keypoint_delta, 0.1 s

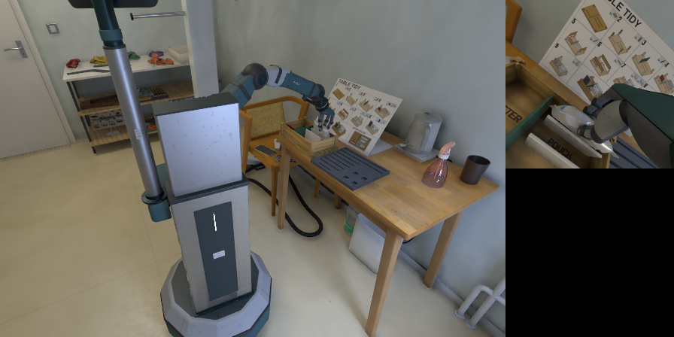R 357 632 1316, -10 100 3, 89 7 46, 10, tips 14 30 125, 25 54 126, 6 55 125. Base. Camera 1475, -1 56 83, 100 2 0

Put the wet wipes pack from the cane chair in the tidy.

R500500500484498492516501508t501489500i500515501m500520501 B500500500
